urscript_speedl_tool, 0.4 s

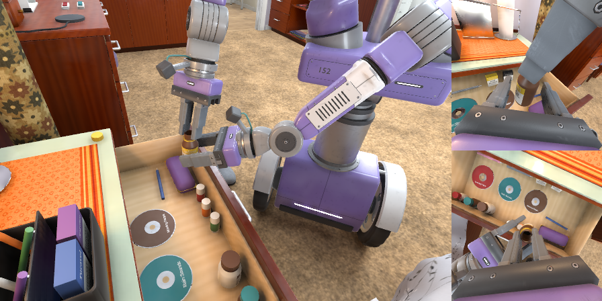R -66 336 491, -15 95 -26, -86 0 51, 23. L -68 391 488, -94 31 15, 15 0 99, 62. Camera 596, 2 62 78, 100 -4 0

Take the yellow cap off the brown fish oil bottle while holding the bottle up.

speedl(in_tool([0.000, 0.000, 0.000, 0.00, 0.00, 0.00]), a=5) # right
rq_move(255) # right
speedl(in_tool([0.004, -0.002, -0.133, 0.03, 0.00, -0.01]), a=5) # left
rq_move(87) # left
